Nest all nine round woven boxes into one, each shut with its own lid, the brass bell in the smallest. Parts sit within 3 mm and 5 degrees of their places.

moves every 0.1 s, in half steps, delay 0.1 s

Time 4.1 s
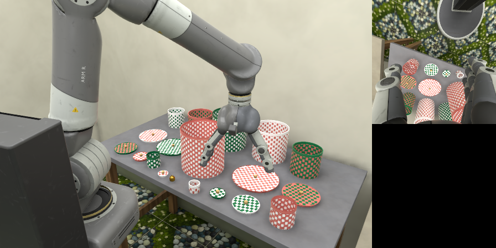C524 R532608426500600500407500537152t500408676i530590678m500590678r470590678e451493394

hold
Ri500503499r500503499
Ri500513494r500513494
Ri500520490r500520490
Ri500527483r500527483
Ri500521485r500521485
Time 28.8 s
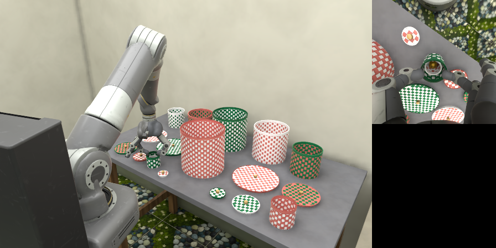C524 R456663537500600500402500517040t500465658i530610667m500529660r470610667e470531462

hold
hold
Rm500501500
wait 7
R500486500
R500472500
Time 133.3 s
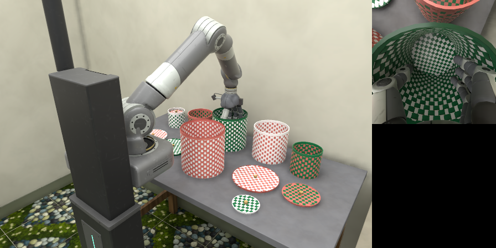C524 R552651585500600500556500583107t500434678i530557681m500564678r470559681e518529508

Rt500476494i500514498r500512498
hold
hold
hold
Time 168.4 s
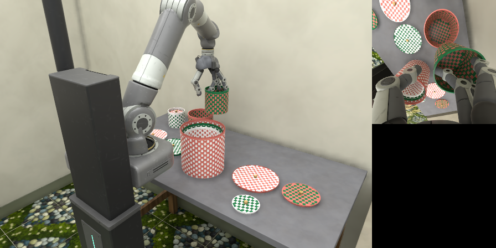C524 R518604592497600498590504544028t500458676i530595676m500509676r470595675e492508504

R435500559
R447508548e500516534
R464520533
R479530519
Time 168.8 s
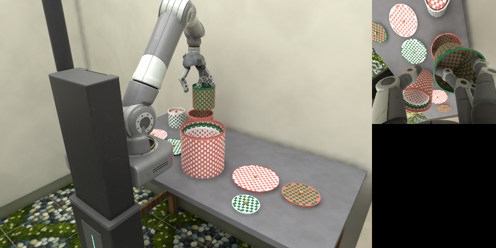C524 R504605604497600498590504544028t500458676i530595676m500509676r470595675e491512512

R489530507
R495524503
R500516500
R500508500
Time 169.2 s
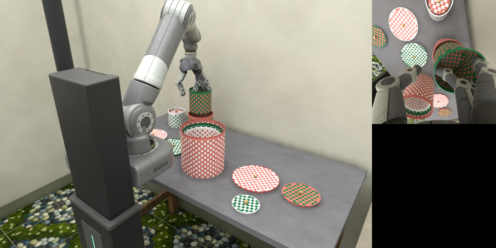C524 R502611606497600498590504544028t500458676i530595676m500509676r470595675e491513514

R500502500
hold
R500500500
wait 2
R499512497502500501500
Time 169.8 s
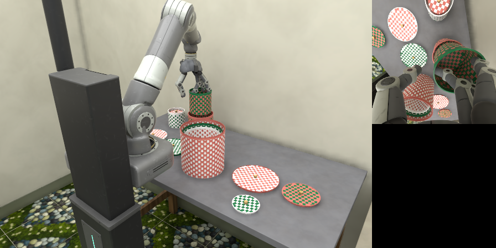C524 R502612606497600498590504544028t500458676i530595676m500509676r470595675e492513514

R499528496
R501540496
R501548498
R500558500
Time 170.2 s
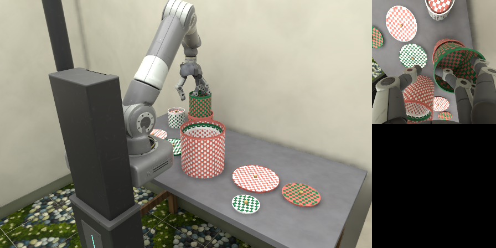C524 R502618606497600499590504544028t500458676i530595676m500509676r470595675e493514515

R500566500
R500570500
R498568499e518524516
R499566497
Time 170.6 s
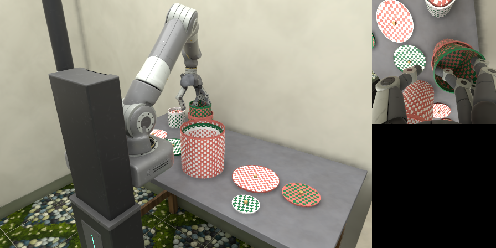C524 R502634606496600498590504544028t500458676i530595676m500509676r470595675e497520520

R501560498
R498544499
R498526499
R501514498
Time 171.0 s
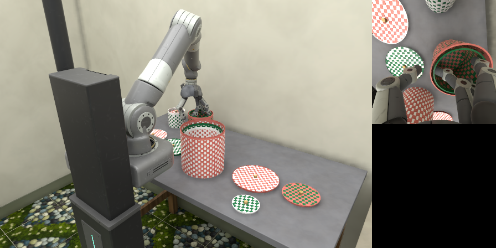C524 R502646606496600499590504544028t500457676i530595676m500509676r470595675e499524523

R501506498
R500502500
hold
hold
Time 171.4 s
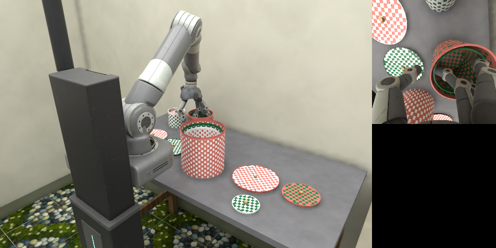C524 R502647606497600499590504544028t500457676i530595676m500509676r470595675e499525523

hold
hold
R502504501
R504508501
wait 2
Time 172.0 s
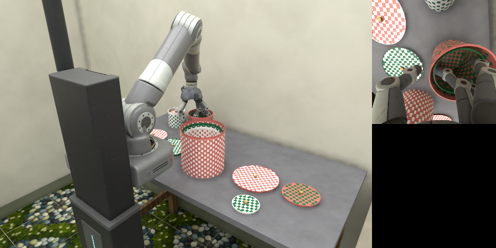C524 R502648606497600499590504544028t500457676i530595676m500509676r470595675e499525524

hold
Ri500501500m500498500r500499501
hold
Rm500498499
Ri500502499
hold
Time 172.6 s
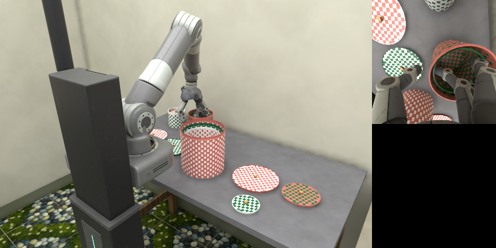C524 R502648606497600499590503544030t500457676i530594677m500510677r470594676e499525524

Rm500499499r500501499
Ri500499501m500501500
Ri500499500r500500499
Rm500501500r500499501
Rr500497501
Rm500501500
Rr500499500
Rm500501500r500499500
hold
Rr500498500
Rm500501500r500498501
Rr500498501
Rr500498501
Rm500501500r500499500
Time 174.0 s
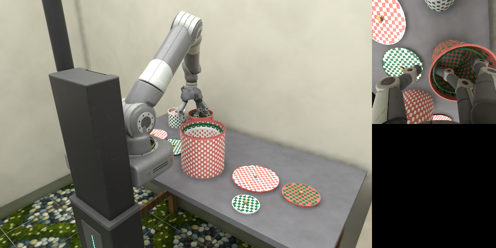C524 R502648606497600499590503544032t500457676i530593677m500513677r470588678e499525524

Rm500509501r500496500
Rm500509501
R502500501m500510501
Rm500507500
R502498501m500505500
